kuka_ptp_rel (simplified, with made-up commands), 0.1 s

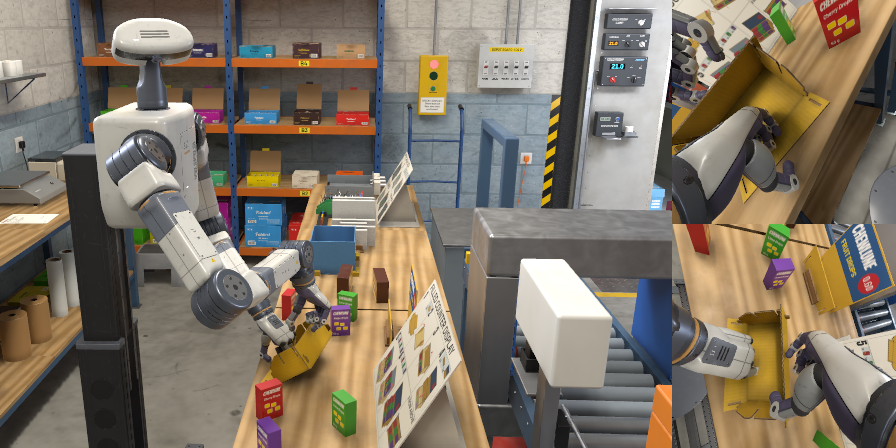R joints 37 27 -72 104 35 -76 28, 405 -37 123, -26 -22 -94, 71 62 -34, 39, tips 15 9 115, 16 83 115, 6 44 74, -10 40 66, -21 39 60. L joints 4 23 -63 97 -9 -46 39, 334 0 -2, 2 -1 -100, -83 56 -2, 27, tips 17 -18 106, 16 -75 107, 6 -44 75, -10 -40 66, -22 -39 59. Torso joints 913. Base. Camera 500 -1611 890, -1 96 -29, 100 1 1

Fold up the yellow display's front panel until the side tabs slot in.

R: PTP_REL {A1 0.30, A2 -0.29, A3 0.22, A4 -1.85, A5 0.56, A6 0.99, A7 -1.21}
R: GRIP(38.5)
L: GRIP(30.4)
